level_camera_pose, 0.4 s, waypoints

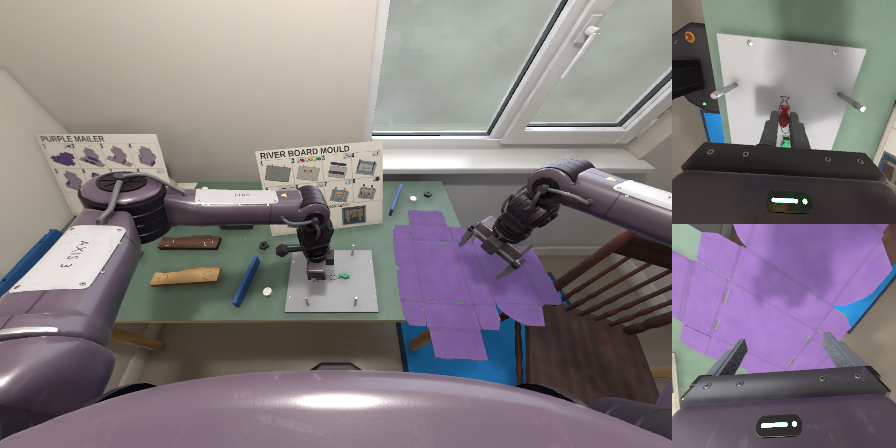R 405 557 309, 0 100 0, 53 0 -85, 110. L -52 629 298, 0 100 0, 0 0 100, 15. Base. Head 0 52. Camera 689, 0 79 61, 100 0 0
R601639327500600500553500415110 L487657325500600500500500600015 B500500500 E500500

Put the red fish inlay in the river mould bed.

L487664324500600500498500600012
